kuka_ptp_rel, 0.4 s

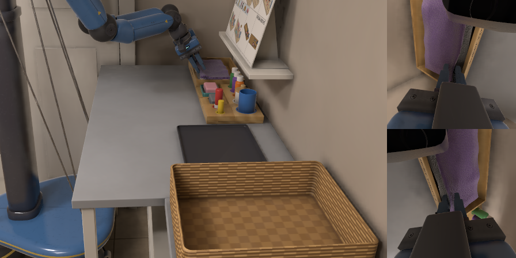R joints -40 27 67 -21 -70 -47, 595 119 61, 53 0 -85, 85 0 53, 16. L joints 5 7 96 3 -71 -96, 594 253 60, 53 0 -85, -85 0 -53, 16. Torso joints 687. Base. Camera 370 -1665 624, 11 90 -42, 99 -10 4

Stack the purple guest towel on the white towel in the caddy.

R: PTP_REL {A1 -0.49, A2 -1.01, A3 7.21, A4 1.94, A5 -7.50, A6 -2.23}
R: GRIP(34.3)
L: PTP_REL {A1 0.10, A2 -0.21, A3 5.98, A4 -0.21, A5 -7.94, A6 0.24}
L: GRIP(34.2)
